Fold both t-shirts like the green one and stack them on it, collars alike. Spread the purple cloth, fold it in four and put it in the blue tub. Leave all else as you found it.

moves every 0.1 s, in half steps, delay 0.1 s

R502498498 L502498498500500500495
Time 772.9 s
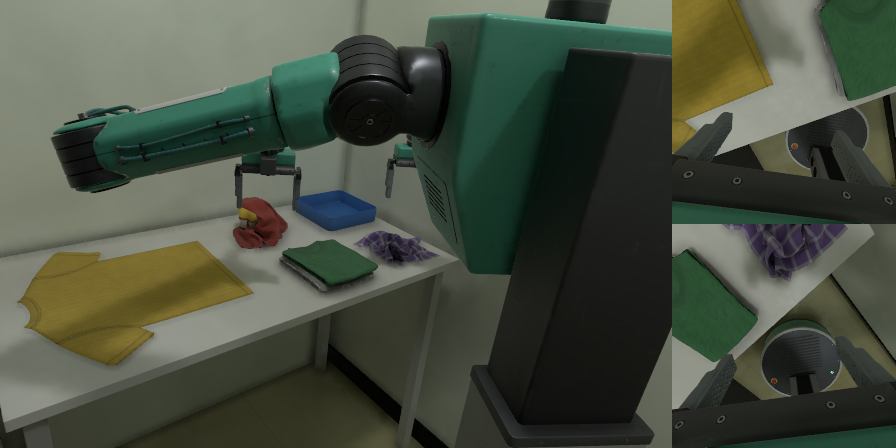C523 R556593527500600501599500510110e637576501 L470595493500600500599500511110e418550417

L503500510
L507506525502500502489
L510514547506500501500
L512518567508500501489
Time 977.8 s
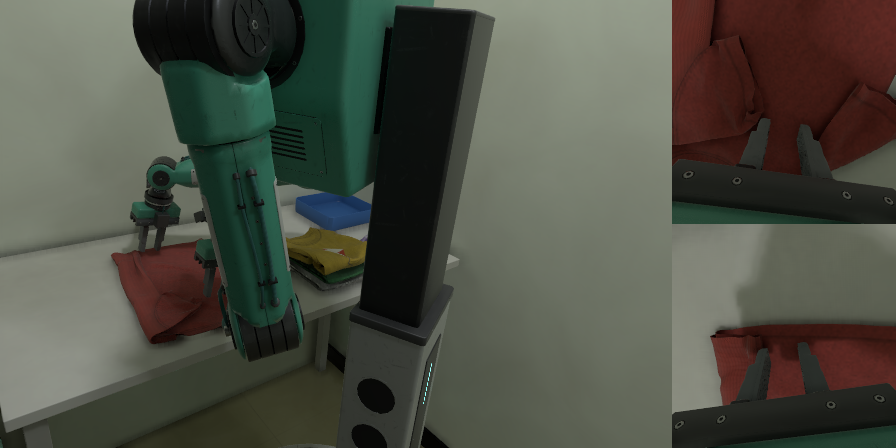C523 R388645531478598499572517567031e492584545 L444646480483599497574515566031e484601394

R529462521503502492500 L523464525508504497500e479502509
R535458526505500489505 L526458531507504495505e465504512
R540460529505500489500 L531462537509504495500e460502517
R542466529505502489500 L529468539510504497500e462502519
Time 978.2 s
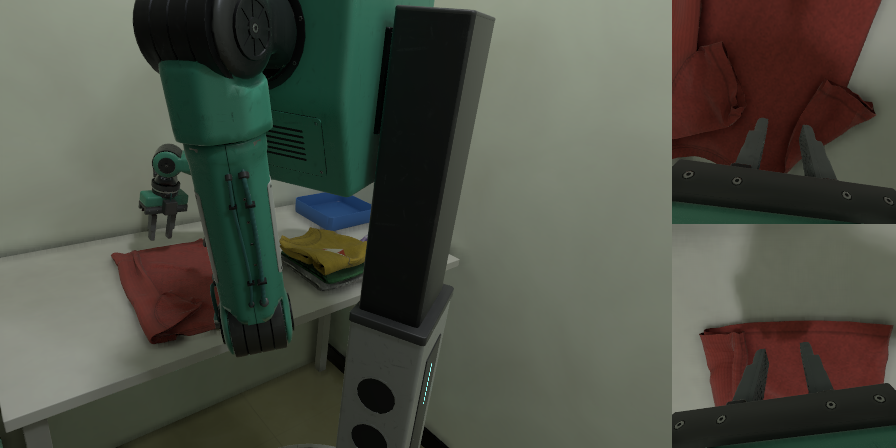C523 R395637537485599502574509567036e496581551 L450637487486599503576509565036e478602397

R542474531503502490500 L529476537508504497500e464500521
R542484531501500492500 L528484535506506497500e464498523
R542494529501500494500 L528494533504506498500e463498523
R542504529501500496500 L526504533504504498500e463496523
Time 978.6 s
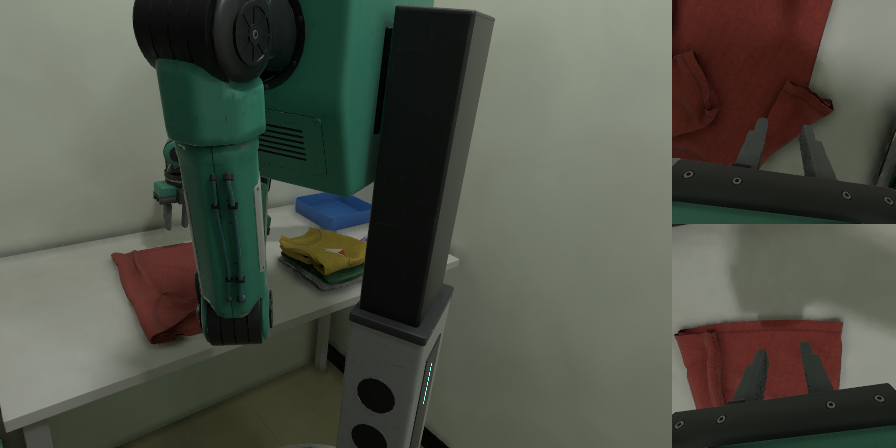C523 R403633543491600504575504566036e500579555 L455634495488599508578505562036e472602400

R542516527 L522516532504504500500e464496521
R541526525500500498500 L522526530504506500500e464496519
R539536523 L522536528e464496519
R535540520500500498500 L517540524502504498500e464494519
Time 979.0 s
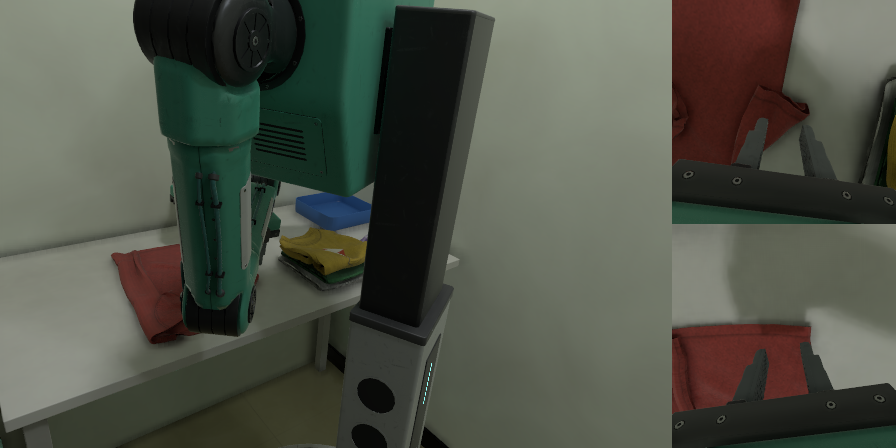C523 R413639550493600504575503566036e510578559 L460640503488599510580503560036e462601406

R528536517 L512538519502504500500e462492515
R519528510 L507530511e463492513
R511514505 L504516503e479496507
hold
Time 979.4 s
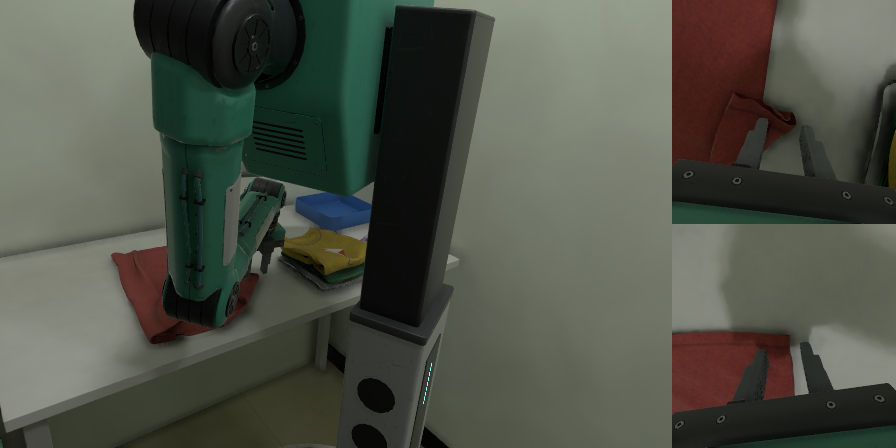C523 R417646553494600504575502566036e513579559 L462646506489599511581503558036e456599408

R502498498
hold
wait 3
R500496496
hold
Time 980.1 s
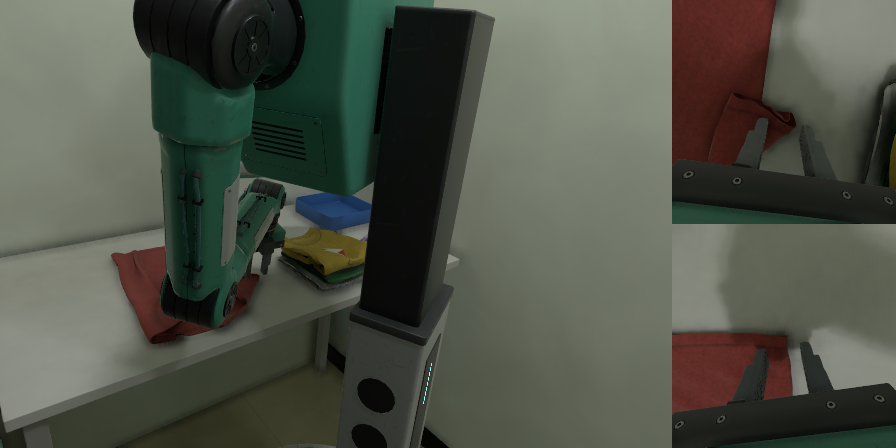C523 R417646553494600504575502566036e513579559 L462646506489599511581503558036e456599408

R500498498
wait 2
L502500498
R500500498 L502502498
R500504498 L504504500
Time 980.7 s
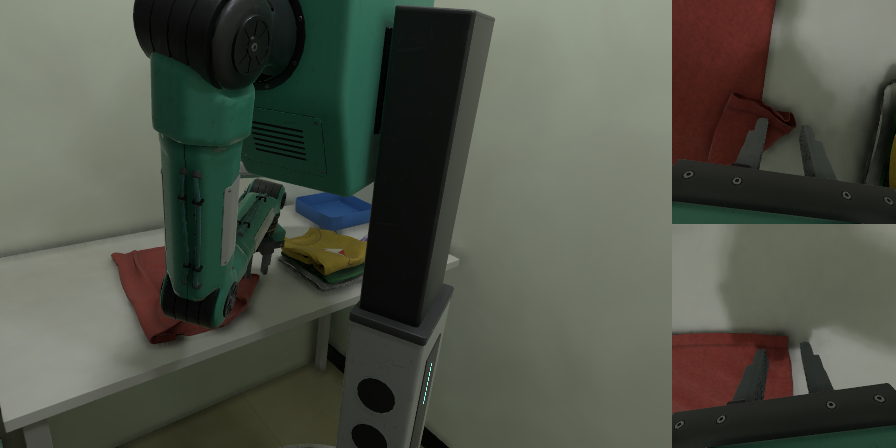C523 R417646553494600504575502566036e513579559 L462646506489599511581503558036e456599408

R500504498 L504504500
R502504498 L502504498
R502504498 L502504498
R502504498 L500506498
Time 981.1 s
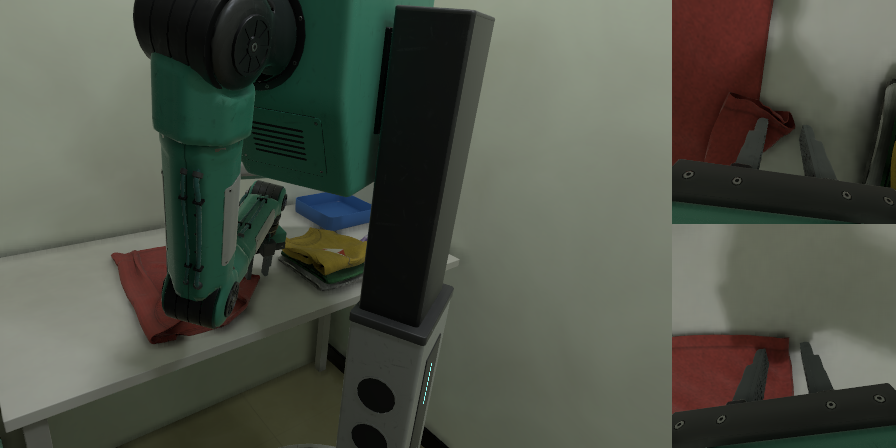C523 R417647553494600504575502566036e513579559 L462647506489599511581503558036e456599408

R500502498 L500506498
R500504498 L500504498
R500504498 L500504498
R502504498 L500504498
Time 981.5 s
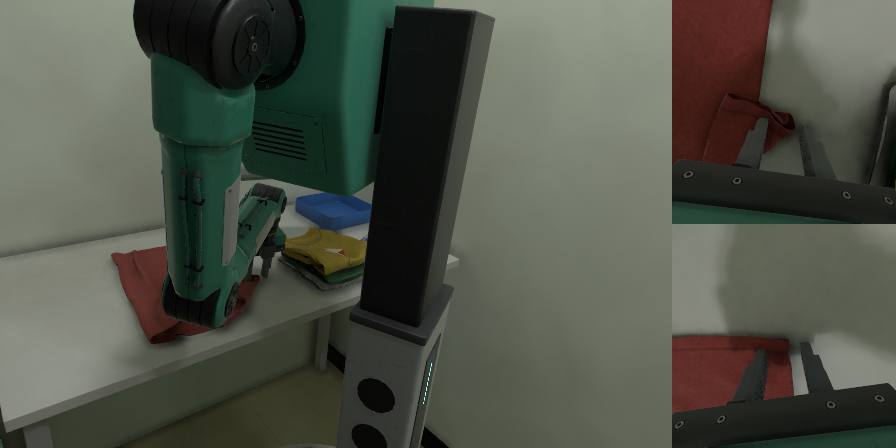C523 R417648553494600504575502566036e513579558 L462649506489599511581503558036e456600408

R502502498 L500504498
R500502496 L500504500
R500504496 L500504500
R500504498500500500497 L500504498500502500496
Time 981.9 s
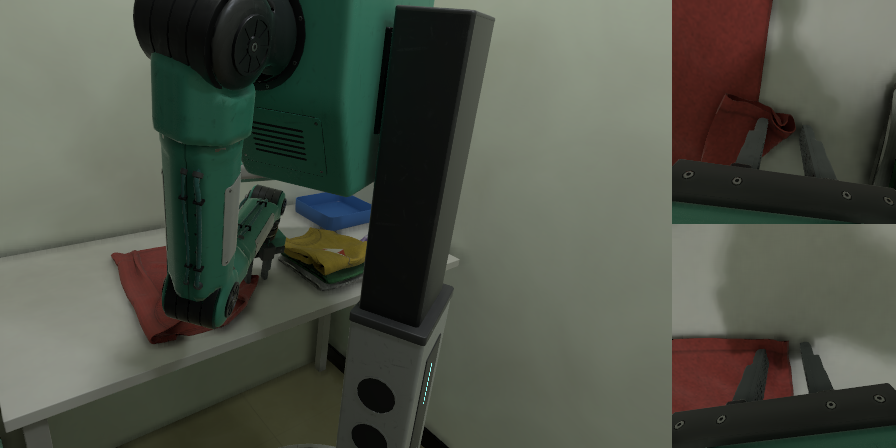C523 R417649553494600504575502566035e513580558 L462650506489599511581503558036e456599408

R500504496 L498504496
R498504496502500498495 L498504496502500500495
R497504494 L496504497
R498504496500502500495 L495504495500500498495
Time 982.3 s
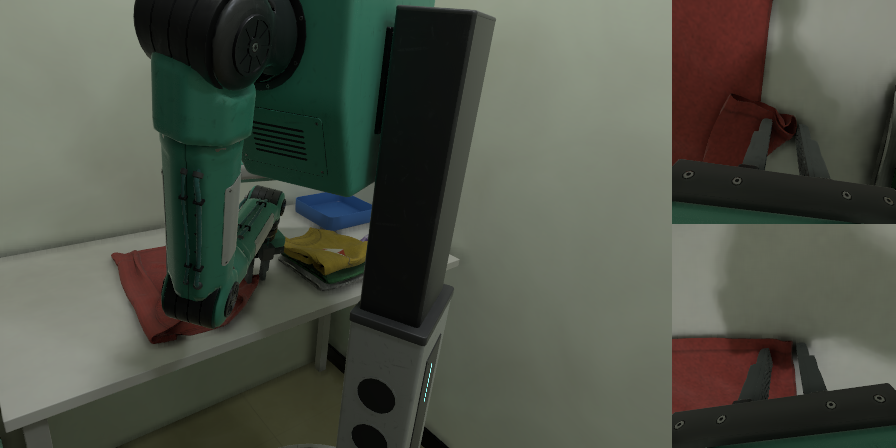C523 R416649553494600504575502566027e512580558 L462650506489599511582503558027e456599408

R498504496500502500500
R500504496502500500495 L497506494500500500496
R497504494 L495504495
R499504494500500498496 L495504495500500500495
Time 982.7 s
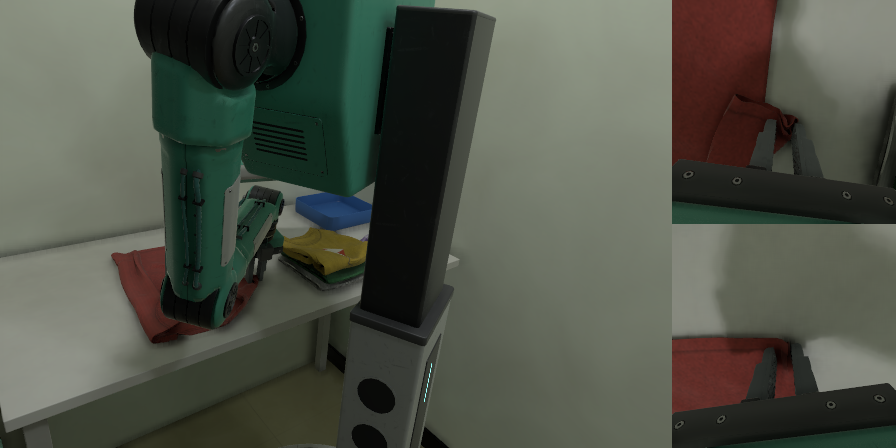C523 R416649552493600504575502566017e511580557 L461650506489599511582503558018e456600408

R497504494 L495504495
R497502494500500500493 L495504493500500500494
R495502491502500500494 L491504491500500500494
R495504493502500500495 L493504491
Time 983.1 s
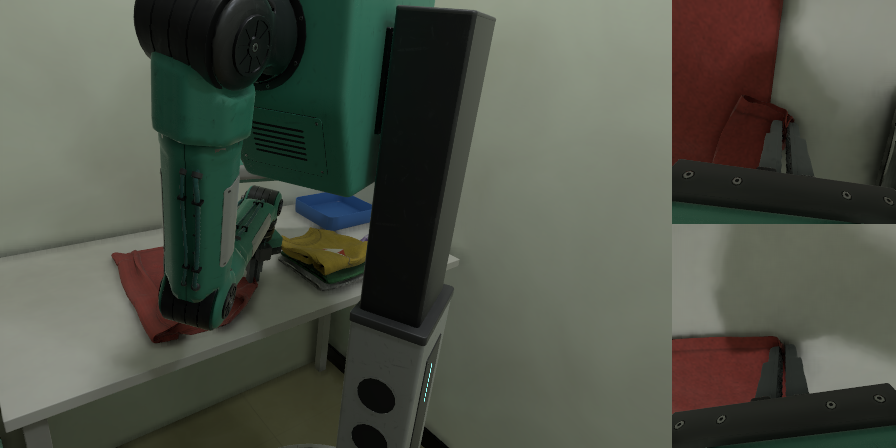C523 R415649551494600503575502566004e510580557 L460650505489599511582503558005e455600407

hold
R500502496
hold
hold
hold
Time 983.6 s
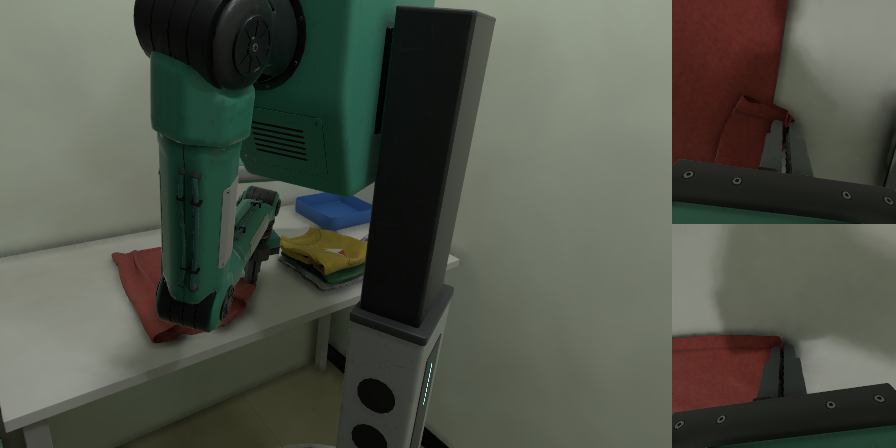C523 R414649551494600504575502566003e509581556 L459650504489599511582502558005e455600406

R500498498 L499494494
R500494498 L499484494502500500500
R498488496500500498500 L501470492502500498500
R498480496502500498500 L502458488502500498500
R495478495 L500452486502500498500
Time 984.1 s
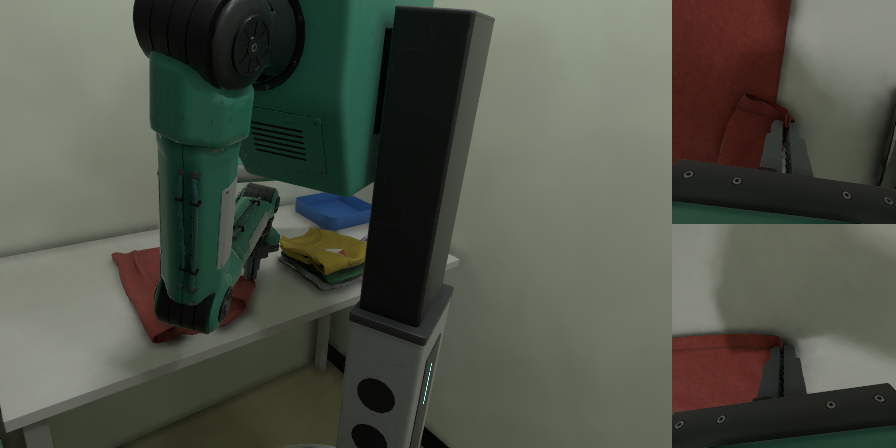C523 R414648550495600504575501566002e509581557 L459647504490599512582502558005e454600405

R495482495504500498500 L498454484502500498500
R493484493503500496500 L493454479503498496500
R491484491503500496500 L489456473503498496500
R489484489503500496500 L482458468503498496500
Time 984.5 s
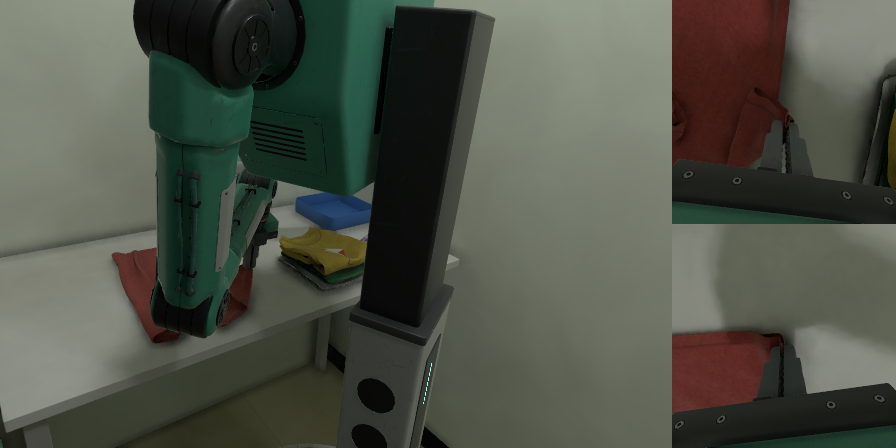C523 R412645550497600506575499566002e507580557 L458637500492599514581499558005e454601402

R489486489505500495500 L478462466503498494500
R489488489505500493500 L474470469505498493500
R487490490505500493500 L470478469505496493500
R486492488507500493500 L468482468505496493500e478500466
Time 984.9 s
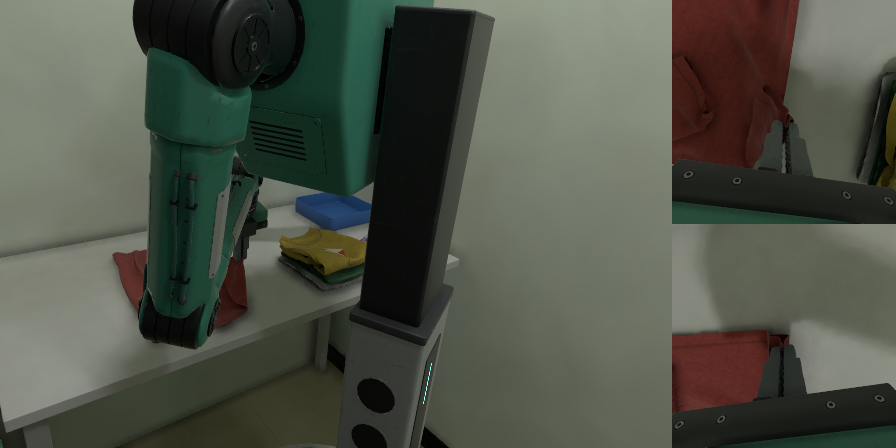C523 R409642547501600509575493566002e500580555 L453629493497598517580492559005e451601394

R486494486507500493500 L466484466505496493500
R484494488507502491500 L462490466507496493500
R484494488509502491500 L462494466507496491500
R486496488509500493500 L464498466507496491500
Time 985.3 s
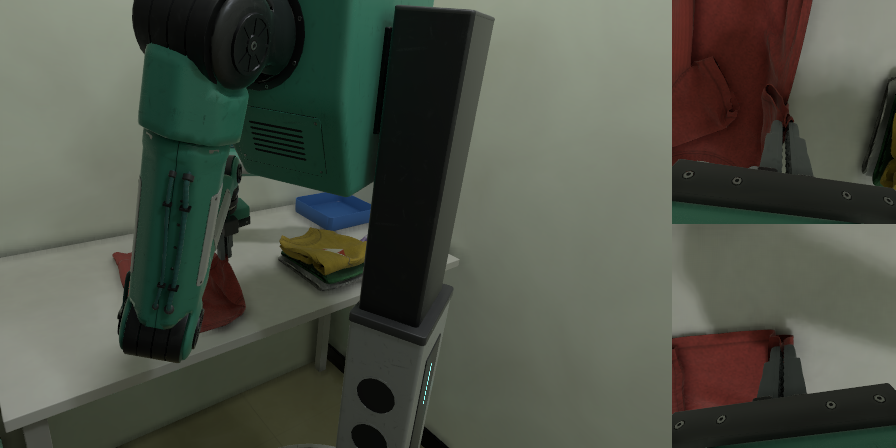C523 R407641546506599514575486565002e495580553 L446626487501598521578486561005e447601388

R489498489507500493500 L464504468505498491500
R489500491507500493500 L464512468505498493500
R489502491507500493500 L464518470507498493500
R489502489507500493500 L466524472507500493500
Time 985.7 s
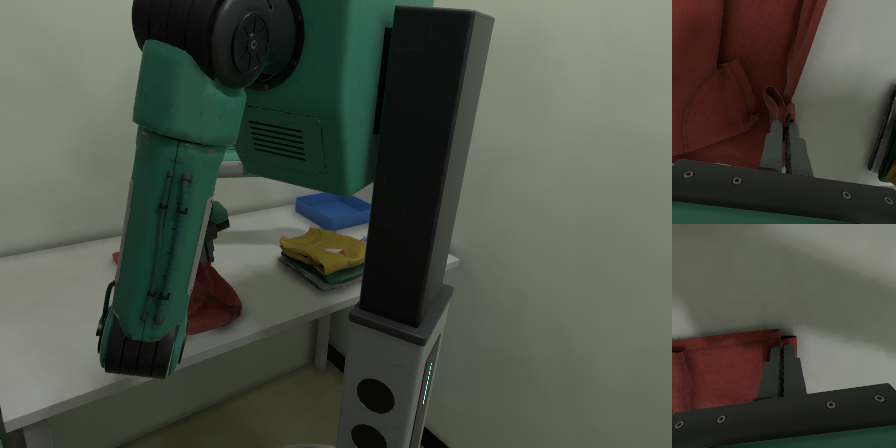C523 R404641543512597519574478563002e489579550 L438627481506596526576479562005e445601379

R489504491507500493500 L466526472507500493500
R489504491507500493500 L469528474505498493500
R491504491507502493500 L473528475505500493500
R491506491507502493500 L475530479507500493500
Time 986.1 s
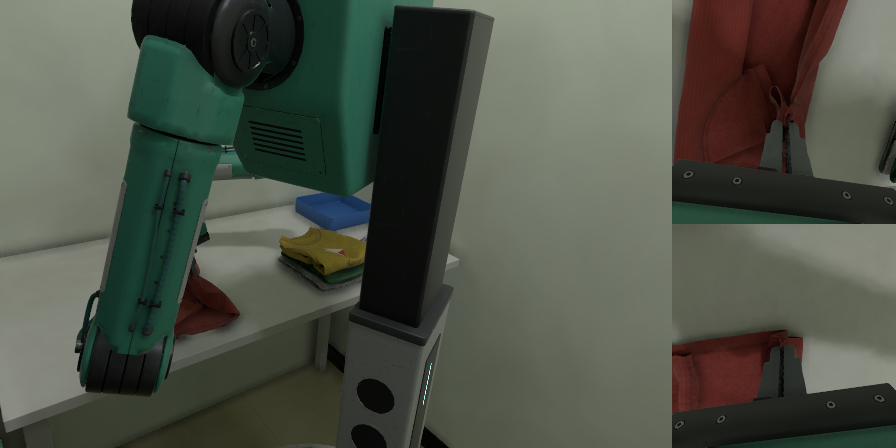C523 R401642542517595524573471562002e483579546 L430633475511595531574471561005e443600369

R491508491507500493500 L475534479507500493500
R491508491505500493500 L479536480505500493500
R491508493505500493500 L482534484505500495500
R493506495503500496500 L486530488503500496500
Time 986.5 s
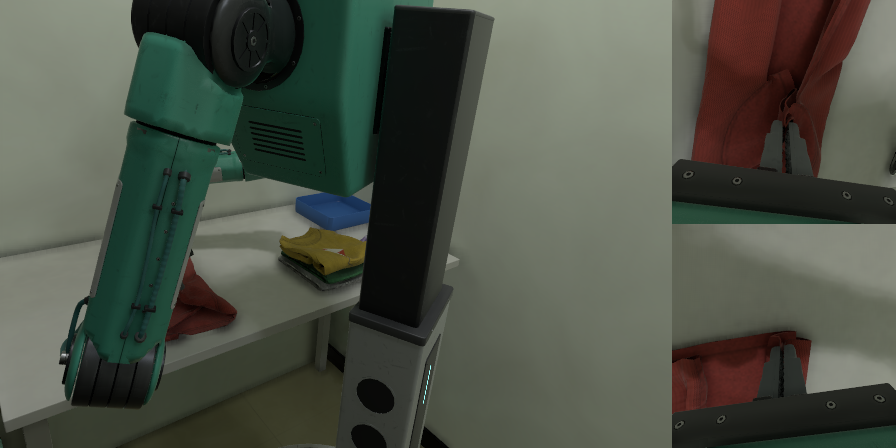C523 R398644540523593529572464560002e476578541 L424641470517592536572464559005e443598362

R498504496504500498500 L491522491501500496500
R500502498 L495510495
hold
hold
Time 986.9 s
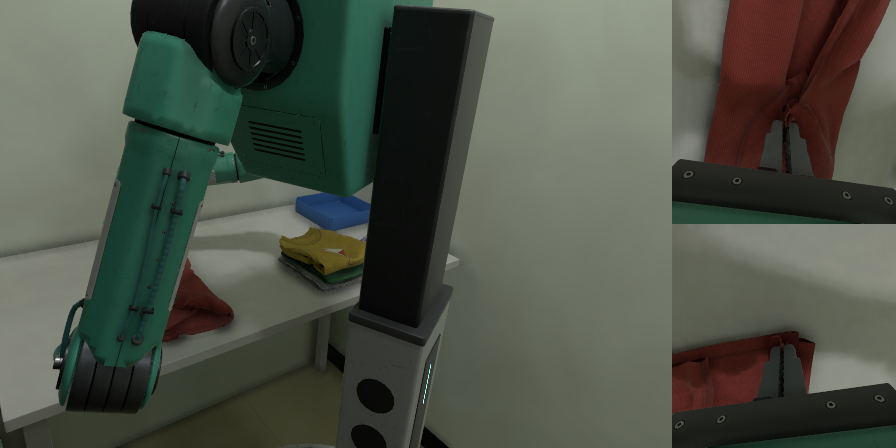C523 R397645539525592531571461559002e474578540 L422645469519591537571461559005e443598361

hold
hold
hold
R502498502
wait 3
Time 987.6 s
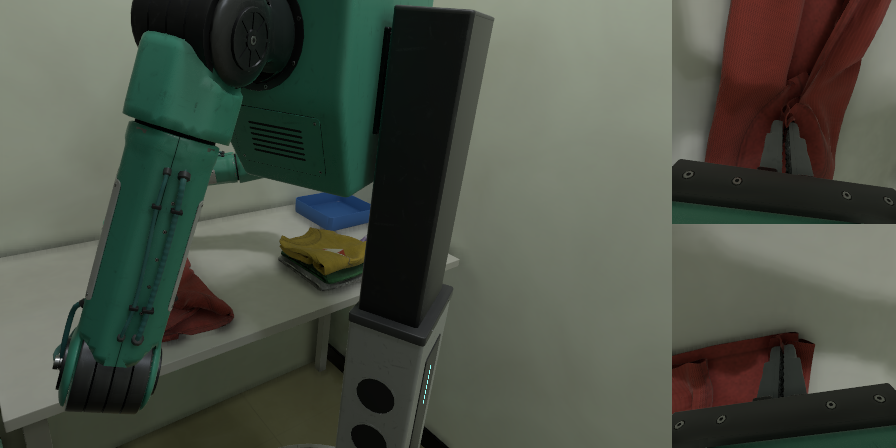C523 R397645539525592531571461559002e474578540 L422645469519591537571461559005e443598361

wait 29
R502500500 L502500502
L501502506
R500500498 L499502508
R500500496500500500515 L499500506502500502512
R495502493498500502500 L496500500499500504500
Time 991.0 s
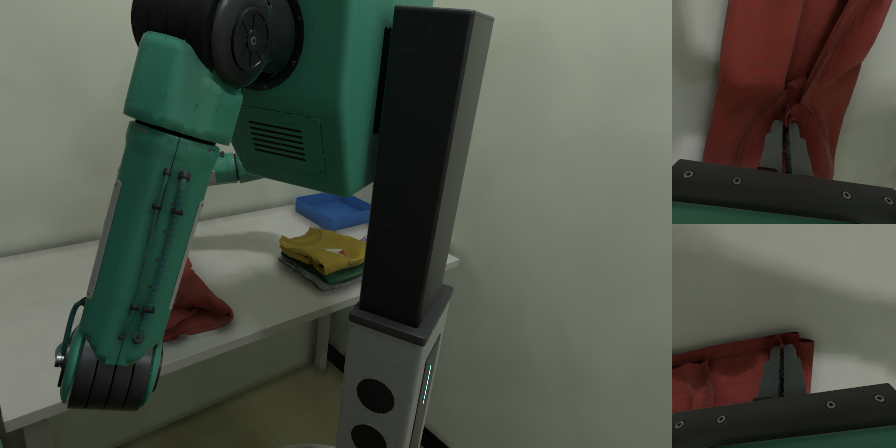C523 R397646539525592530571461559002e474578540 L422646470519591537571461559005e442598362

R491502491495500505520 L491500491495498507520
R484500486491500509500 L484498486491498509500
R480500482490500513500 L480498482489498511500
R477498479488498516500 L473496479488496514500
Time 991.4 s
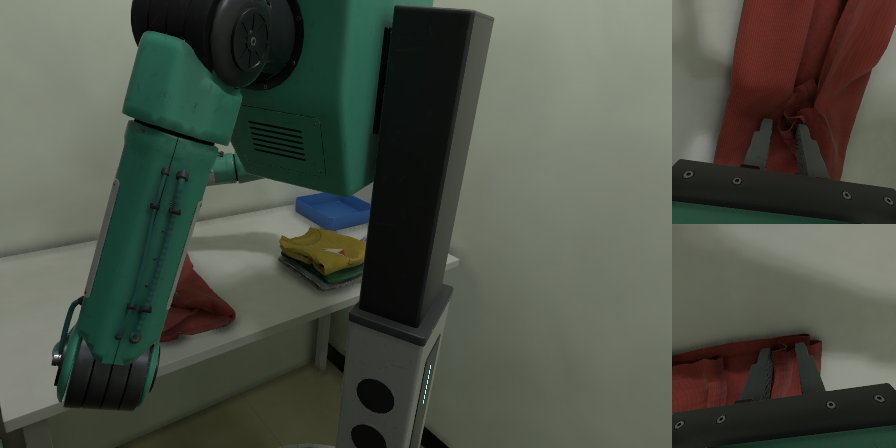C523 R394646537520594526573468561026e474578539 L419646468513593533573468561026e442598362

R475496479486498518500 L473494477486496516500
R480494482486498516500 L479494480486496516500
R489492489488498514500 L486492488488498514500
R495490495491498511500 L494488497489498511500
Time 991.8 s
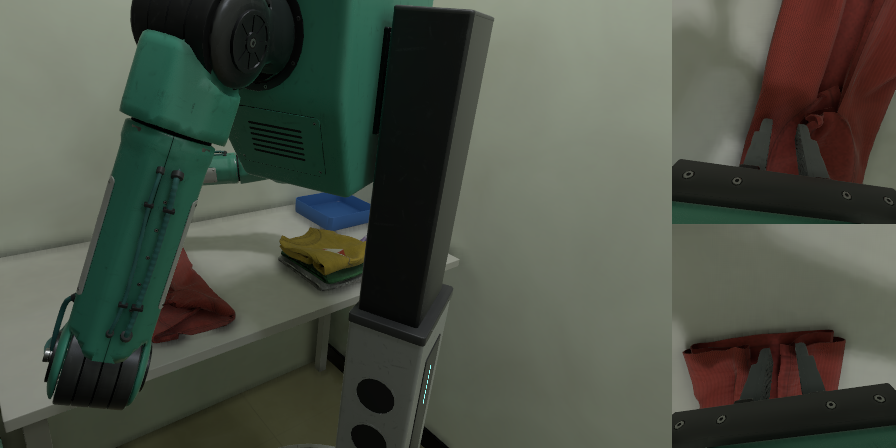C523 R389646533509598517575482564026e476580539 L414645464502597524573482566026e439597362

R498486496493496509503 L497484504489498511503
R500482496493492509500e512496517 L497480508491500509500
R501478496495488509500e513494521 L495476509493502509500
R503474496495486507500 L496474513493504509500
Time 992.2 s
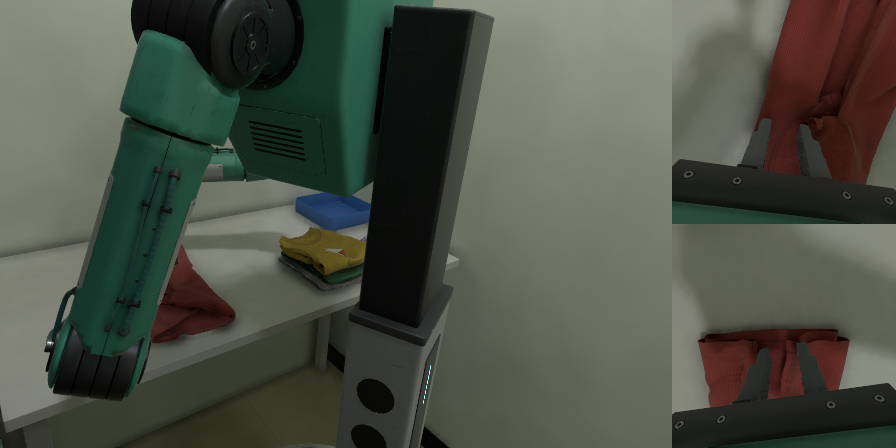C523 R389642532500599511572492569029e480580543 L412641465494598516574494567029e437598367

R503470496495486505505 L494472515493506507504
R502470498497486504500 L492468515495506505500
R501470496498484502500 L492470515498506502500
R504474498500486502500 L494474515500504502500
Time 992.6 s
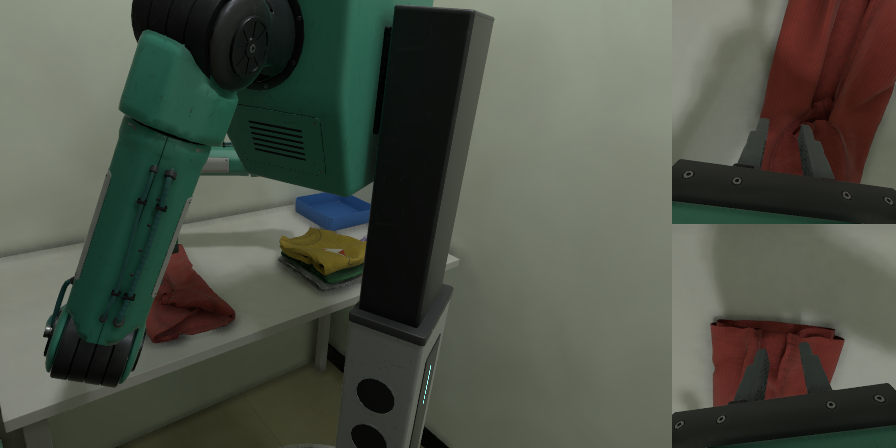C523 R389637531496600508565496576034e482579546 L411635468490599513577499564033e434597371

R504480498500490502500 L497480510498504502500
R502488498 L500488504
L500494500500500500503
hold
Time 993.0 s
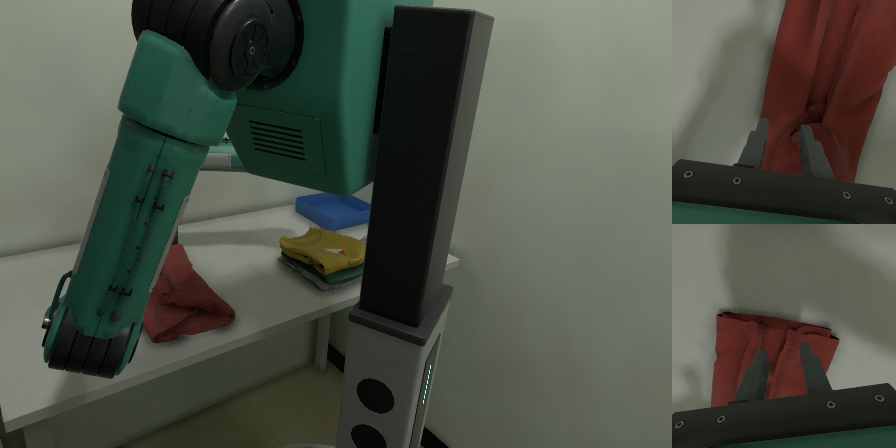C523 R389633531495600508560496580034e483578548 L410632470490599512578500562034e432597374

R502498498
hold
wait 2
B499500496
B497500485
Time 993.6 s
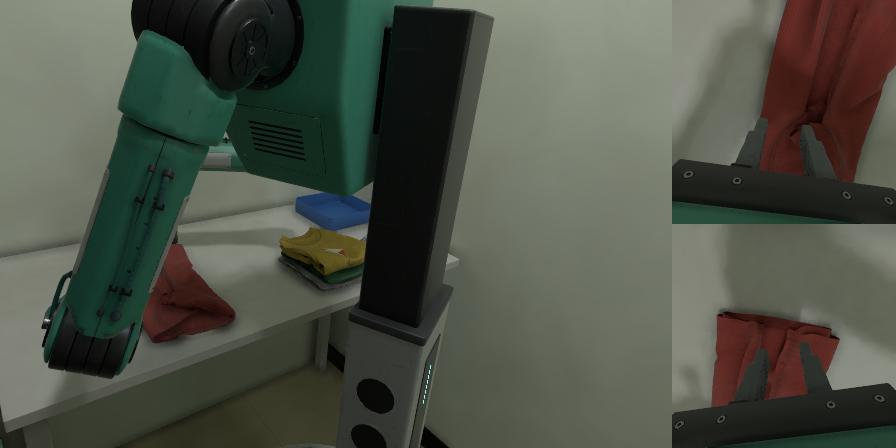C523 R389633531495600508560496580034e484578548 L410632471490599513578500562036e432597375

B494501468
B491501452
B488501441
L504498500 B487502434
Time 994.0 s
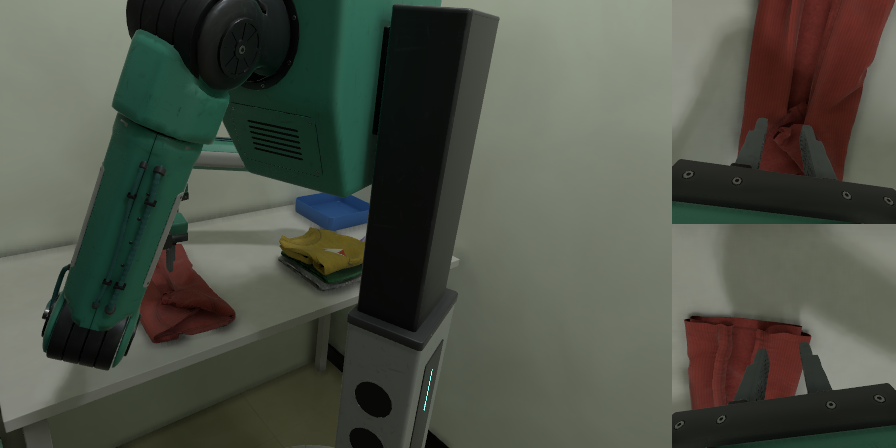C523 R400634540496600509567496574034e495578548 L415632478491599513583500555036e429597380

B487502432
B487502434
B489501442
B491501453
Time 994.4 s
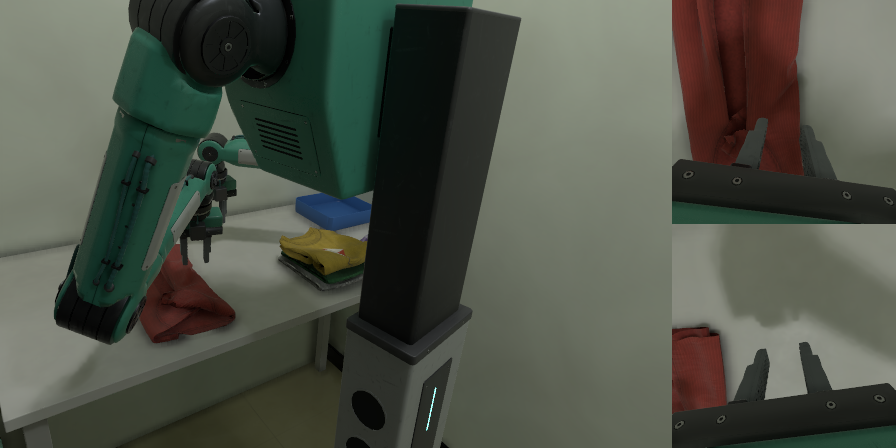C523 R429633556498600509580497560034e524578546 L432632492494599515593500538036e425597394

B494501467
B497501484
hold
hold
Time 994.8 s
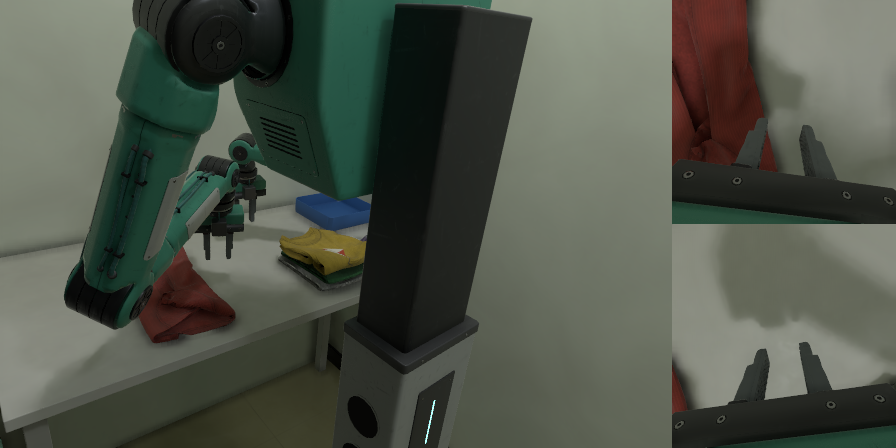C523 R445633562498600509586497551034e538578542 L441632499495599515596500528036e424597401

hold
hold
hold
hold
